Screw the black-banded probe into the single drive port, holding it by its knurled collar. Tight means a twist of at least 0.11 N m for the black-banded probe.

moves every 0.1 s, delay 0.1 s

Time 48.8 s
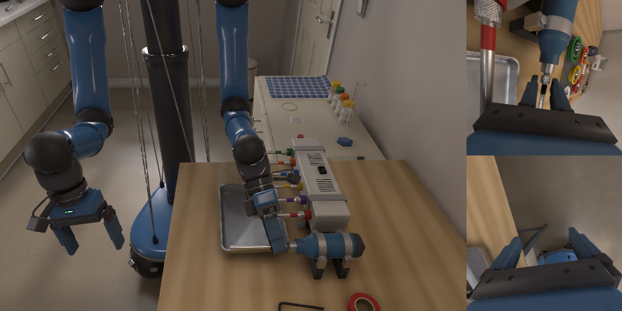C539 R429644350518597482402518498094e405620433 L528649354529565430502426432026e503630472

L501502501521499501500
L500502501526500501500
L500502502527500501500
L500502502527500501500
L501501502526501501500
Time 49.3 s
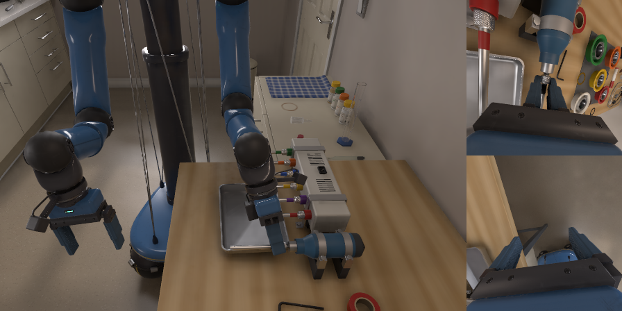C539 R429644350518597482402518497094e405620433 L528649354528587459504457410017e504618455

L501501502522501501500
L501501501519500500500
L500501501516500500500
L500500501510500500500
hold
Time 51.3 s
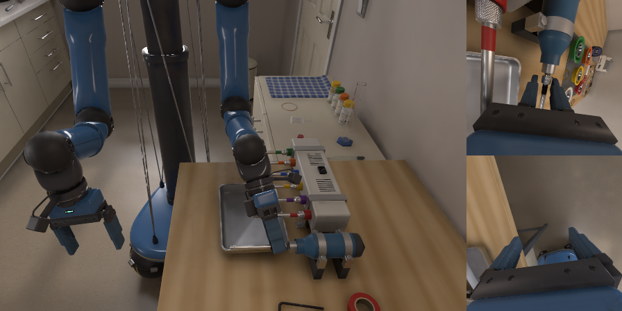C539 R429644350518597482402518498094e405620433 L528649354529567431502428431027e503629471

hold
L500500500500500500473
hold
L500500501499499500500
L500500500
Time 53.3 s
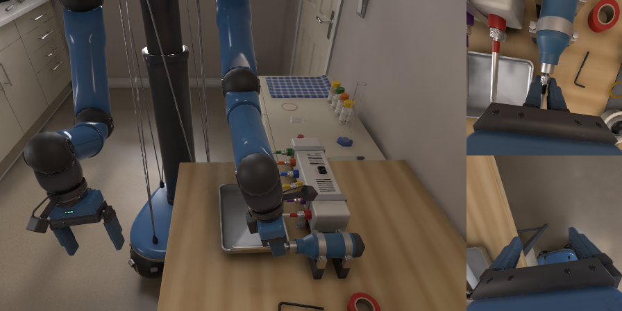C539 R429644350518597482402518498094e405620433 L528650355526596502504500400017e506590434

L500501499498500500500
L500502498492500500500
L500502498485500499500
L500502498482500499500
L501500499482500500500
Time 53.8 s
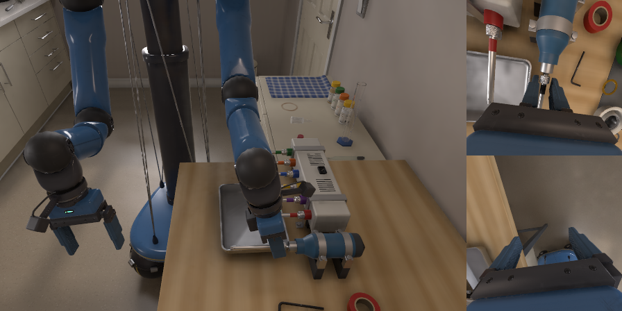C539 R429644350518597482402518498094e405620433 L528650354527596490504488401027e505600440

L501499498476500499500
L500499498468500498500
L500499499464500498500
L500497499465500499500
L500497500478501499500
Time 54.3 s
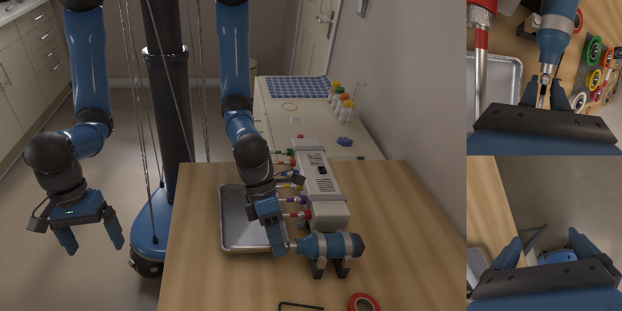C539 R429644350518597482402518498094e405620433 L528650353529578444504441419027e504624463

L500499500492500499500
L500500499498500500500
hold
hold
L500499500500500500473
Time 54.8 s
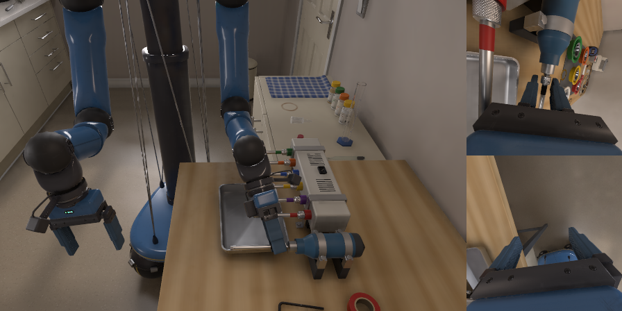C539 R429644350518597482402518498094e405620433 L528649353529565430503426433027e503629472

hold
L499499500
L499500500502500500500
L500501501511500500500
L500501501521500501500
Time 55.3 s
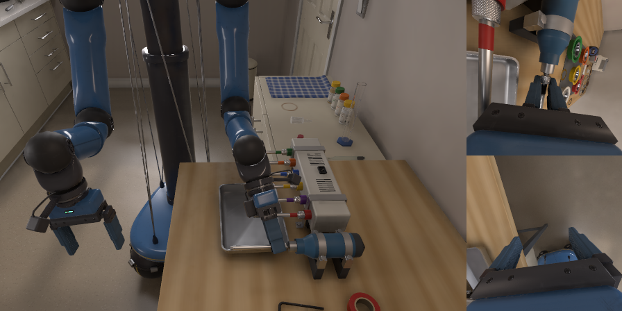C539 R429644350518597482402518498094e405620433 L528649353529566431503427432017e503629471

L500502502526500501500
L500501502527500501500
L500501502527500501500
L500501502526501501500
L500501501522500501500
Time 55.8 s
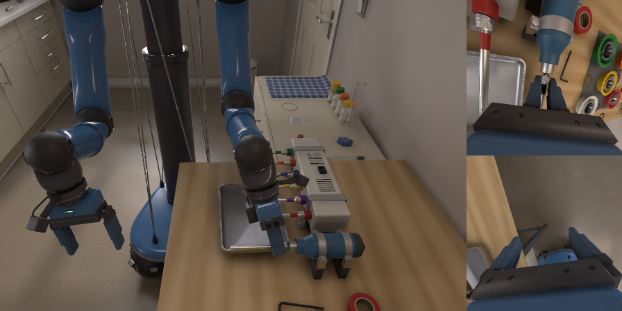C539 R429644350518597482402518498094e405620433 L528650354528591469504466406017e505613450

L500501501518500501500
L500500501516501501500
L500500501510500500500
L500500500504500500500
hold
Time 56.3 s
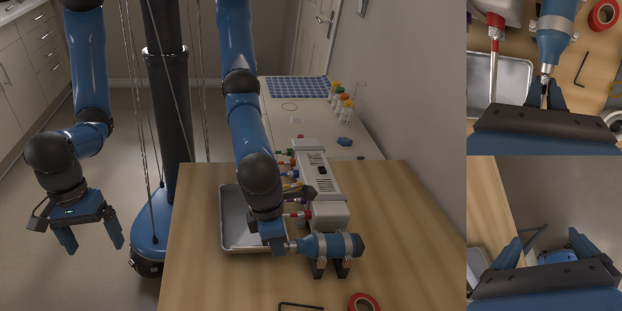C539 R429644350518597482402518498094e405620433 L528650355526597501505499400017e506591434

hold
hold
hold
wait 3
L500500499499500500510
L500499499498500500500
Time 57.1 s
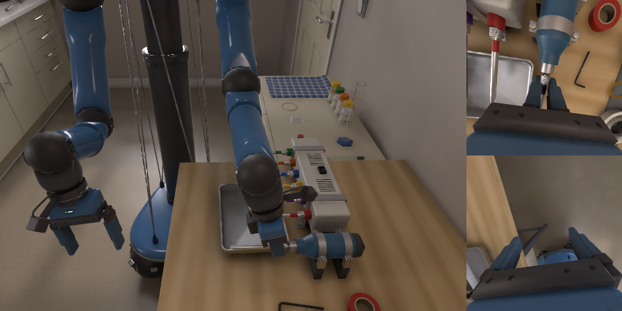C539 R429644350518597482402518498094e405620433 L528650355526597501505500400017e506590434

L500500498492501499500
L500500498486500499500
L500500500483500500500
L501499500481500499500
L500500500475500499500
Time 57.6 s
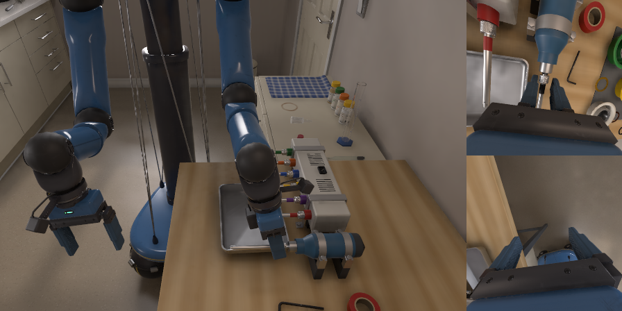C539 R429644350518597482402518498094e405620433 L528650354527594480504478403027e505604443

L500500498468500499500
L500499498465500498500
L500498499466500498500
L500498500478500499500
L500499500491500500500
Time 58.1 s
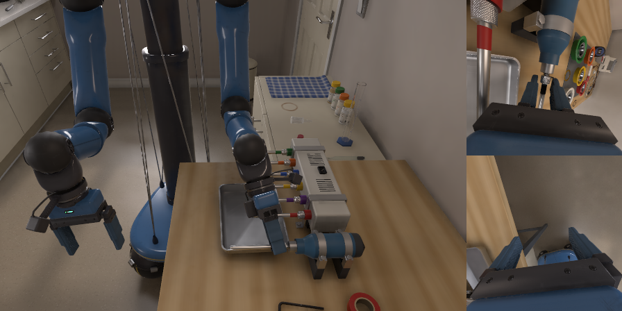C539 R429644350518597482402518498094e405620433 L528650354529568433503429430027e503628469

hold
hold
L500500500501500500473
hold
hold
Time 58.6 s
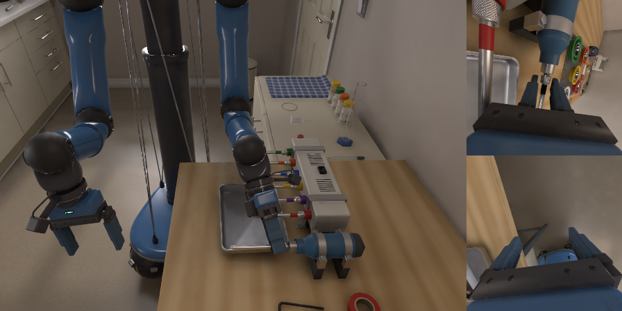C539 R429644350518597482402518498094e405620433 L528649353529566430503426432027e503629472

L500500500502500499500
L500501500511500500500
L500501501522500501500
L500502501526500501500
L500501501526501501500
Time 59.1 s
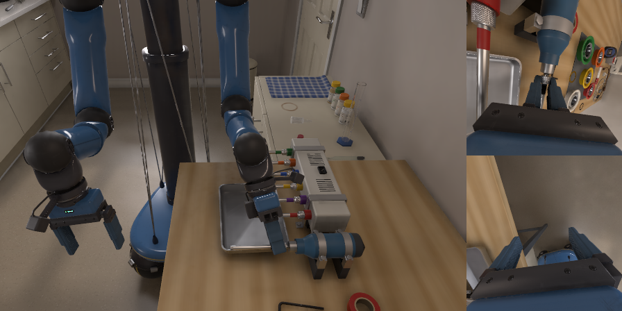C539 R429644350518597482402518498094e405620433 L528649354529580447504444417017e504625464

L500501501527501501500
L500501501526500501500
L500501501522500501500
L500500500518501501500
L500500500516501500500
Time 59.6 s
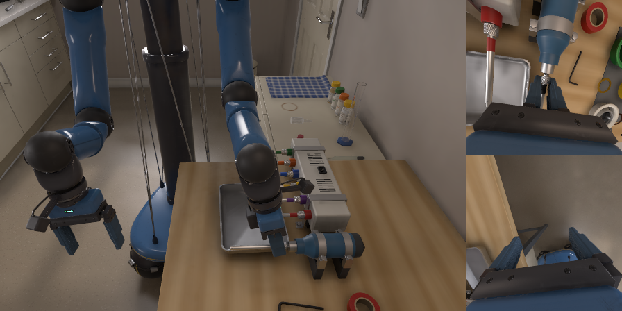C539 R429644350518597482402518498094e405620433 L528650355526596490504488401017e505603442

L500500500510500500500
hold
hold
hold
L500500499499500500510
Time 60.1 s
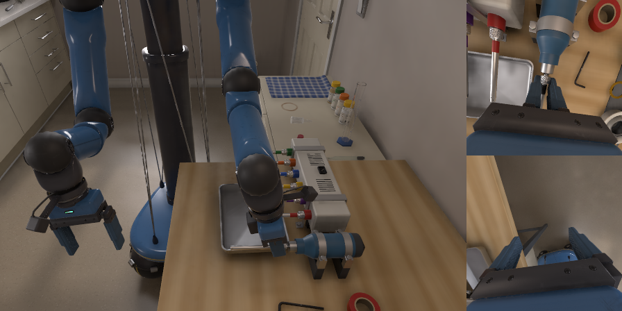C539 R429644350518597482402518498094e405620433 L528650355526597502504500400017e506590434

L500500499498500500500
L500500498492500500500
L500500498486500499500
L501501500484500499500
L501500500482500499500
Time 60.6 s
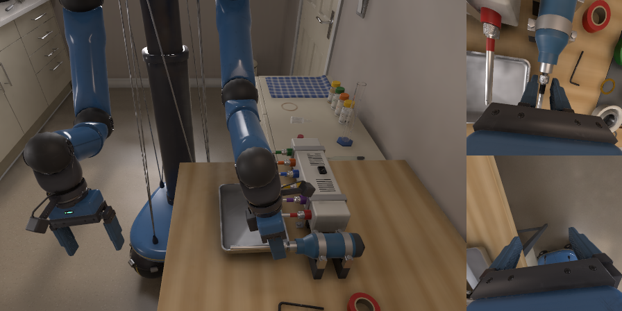C539 R429644350518597482402518498094e405620433 L528650354527596488504486401027e505600439

L500500499476500499500
L500499498469500499500
L500499498465500498500
L500498498465500498500
L500498500476501499500
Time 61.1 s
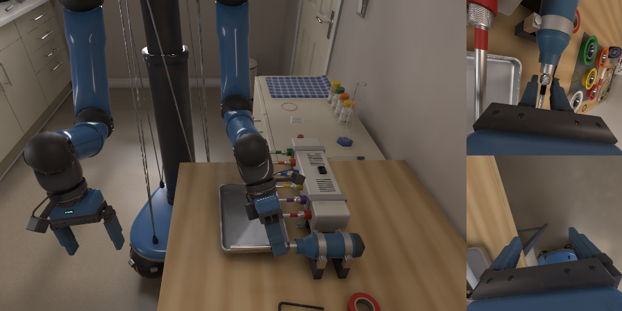C539 R429644350518597482402518498094e405620433 L528650353529575441503438422027e504623462

hold
L500499499498500500500
hold
L500500500499500500473
L500500501
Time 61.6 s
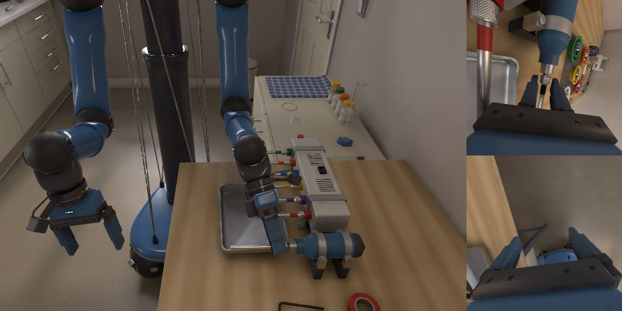C539 R429644350518597482402518498094e405620433 L528649353529566430503427432027e503629471

hold
L500499500500499500500
L500500500
L500501501509500500500
L500501501520500501500
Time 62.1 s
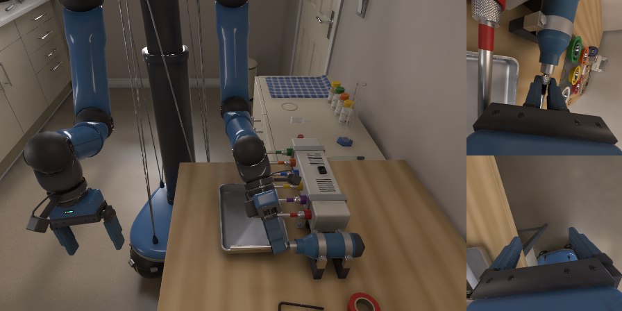C539 R429644350518597482402518498094e405620433 L528649353529566431503427431017e503629472

L500501502526500501500
L500501501527500501500
L500501501526500501500
L500501501525500501500
L500500501523500501500
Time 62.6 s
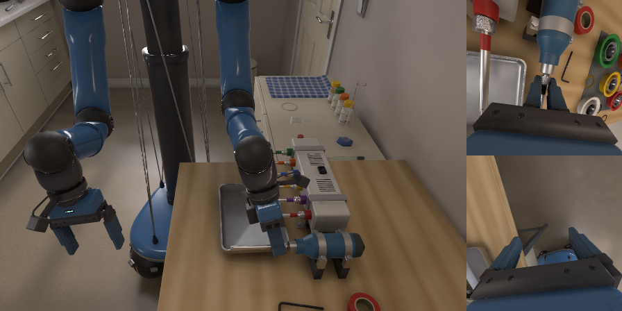C539 R429644350518597482402518497094e405620433 L528650354527592471505469405017e505614451

L500500501520501501500
L500500500517501500500
L500500500511500500500
L500499500
hold
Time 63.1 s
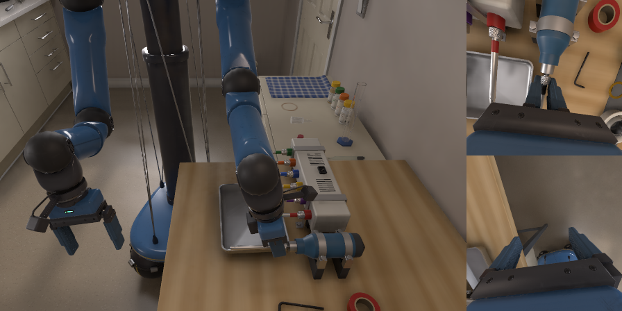C539 R429644350518597482402518498094e405620433 L528650355526597501505500400017e506590434

hold
L500499499499500500510
L500499499498500500500
L500500498492500499500
L500500498486500499500
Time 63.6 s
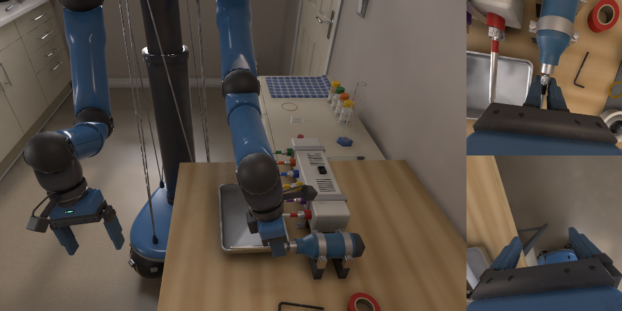C539 R429644350518597482402518498094e405620433 L528650355526596498505497400022e506592435

L499501500483500499500
L500499500481500499500
L500500499476500499500
L501500498469500499500
L500499498465500498500
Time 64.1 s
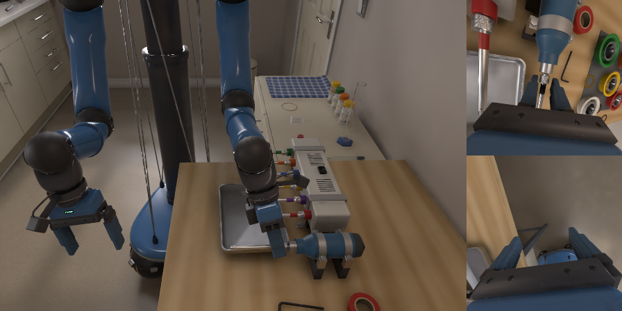C539 R429644350518597482402518498094e405620433 L528650354528588461504458409027e504614451

L500498499465500498500
L499498500477501499500
hold
hold
hold
